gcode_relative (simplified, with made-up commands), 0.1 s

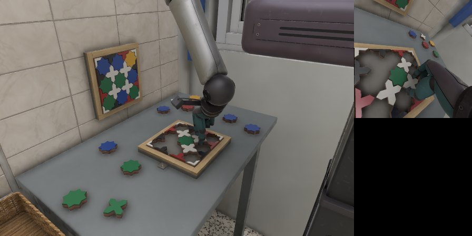R 320 -30 34, 0 0 -100, 71 -71 0, 15, tips 15 25 124, 15 66 126, 7 45 65, -10 42 58, -21 41 52. Base. Camera -7 540 449, 52 -71 -47, -81 -59 -1

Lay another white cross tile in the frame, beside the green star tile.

G91 G1 X0.0 Y0.0 Z0.0 A0.0 B0.0 C0.0 S0.4
